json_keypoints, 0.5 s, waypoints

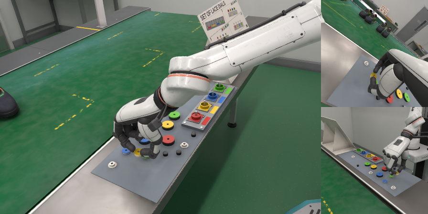R 620 473 41, 4 1 -100, 99 17 5, 7, tips 25 44 156, 26 83 158, 9 62 98, -14 58 87, -30 57 79. Camera 183 839 551, 57 -61 -55, -76 -65 -6
{"arm": {"points": [614.2, 471.9, 161.0, 606.3, 470.9, 40.5, 632.9, 475.3, 41.7], "thumb": [24.8, 44.3, 155.6], "index": [25.6, 83.3, 158.0], "middle": [8.8, 61.9, 97.6], "ring": [-14.4, 58.3, 86.9], "little": [-30.5, 57.0, 78.7]}}

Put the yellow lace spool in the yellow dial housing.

{"arm": {"points": [614.5, 281.3, 175.9, 609.7, 280.8, 55.6, 629.4, 284.1, 56.5], "thumb": [25.2, 48.7, 154.1], "index": [26.2, 79.0, 156.1], "middle": [8.7, 61.9, 97.5], "ring": [-14.7, 58.6, 86.5], "little": [-29.9, 56.9, 78.7]}}
